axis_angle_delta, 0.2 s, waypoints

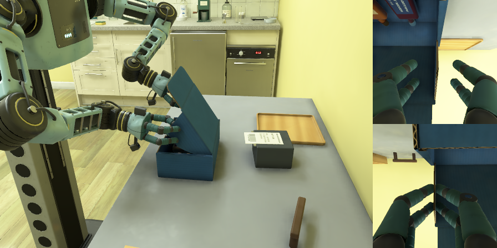R 446 -127 148, 98 0 -19, 0 100 0, 0, tips 19 -7 130, 19 6 130, -19 7 131, -19 -6 130. L 446 102 164, 89 -1 -45, 1 100 0, 58, tips 19 37 131, 19 -37 131, -19 -37 131, -19 37 131. Base. Camera 636 -886 549, -18 88 -43, 98 19 -3

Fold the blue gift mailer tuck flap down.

right position: 0.0 0.0 0.0; rotation: 0.43 -0.89 0.14 0.2; thumb: 0.0 1.4 -0.7; index: 0.0 -2.1 -1.2; middle: 0.0 -2.1 -1.2; ring: 0.0 2.0 -1.2
left position: -2.5 1.0 1.7; gripper: 5.9; thumb: 0.0 0.0 0.0; index: 0.0 -0.1 0.0; middle: 0.0 -0.1 0.0; ring: 0.0 0.0 0.0
base: 0.0 0.0 0.0
